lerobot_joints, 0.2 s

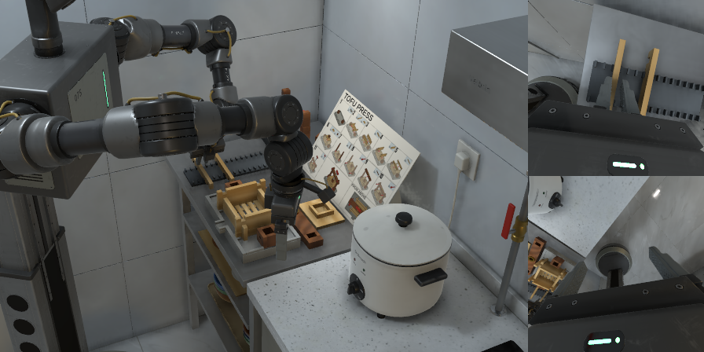R joints 111 13 -119 74 -73 26 150, 616 -177 373, 0 0 -100, 0 -100 0, 110. L joints 71 57 -132 109 -70 -29 -87, 225 528 64, -29 41 -87, 83 56 -1, 16. Torso joints 923. Base. Camera 791 -1318 1316, -16 81 -56, 98 19 0
{"right_j1.pos": 111.3, "right_j2.pos": 13.4, "right_j3.pos": -119.0, "right_j4.pos": 74.4, "right_j5.pos": -72.6, "right_j6.pos": 26.2, "right_j7.pos": 149.7, "right_grip.pos": 100, "left_j1.pos": 70.9, "left_j2.pos": 57.4, "left_j3.pos": -131.8, "left_j4.pos": 109.4, "left_j5.pos": -69.5, "left_j6.pos": -28.8, "left_j7.pos": -87.1, "left_grip.pos": 15, "t1.pos": 922.6, "forward.pos": 0.0, "left.pos": 0.0, "turn_left.pos": 0.0}

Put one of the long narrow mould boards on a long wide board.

{"right_j1.pos": 111.3, "right_j2.pos": 13.4, "right_j3.pos": -119.0, "right_j4.pos": 74.3, "right_j5.pos": -72.6, "right_j6.pos": 26.2, "right_j7.pos": 149.7, "right_grip.pos": 100, "left_j1.pos": 69.8, "left_j2.pos": 57.7, "left_j3.pos": -130.5, "left_j4.pos": 108.8, "left_j5.pos": -69.7, "left_j6.pos": -29.1, "left_j7.pos": -88.1, "left_grip.pos": 15, "t1.pos": 922.8, "forward.pos": 0.0, "left.pos": 0.0, "turn_left.pos": 0.0}
